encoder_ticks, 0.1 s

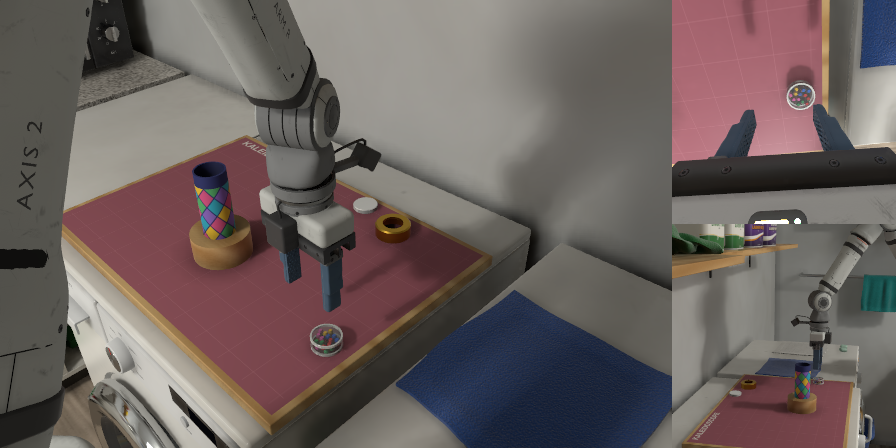R joints -27 27 120 0 33 28, 458 206 100, 0 0 -100, 0 -100 0, 62. Torso joints 550. Base. Camera 115 -247 574, 54 63 -56, 74 -67 -4
1736,2352,3416,2045,2422,2363,62,550,0,0,2048

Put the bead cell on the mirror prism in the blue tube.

1761,2372,3441,2040,2377,2343,62,550,0,0,2048
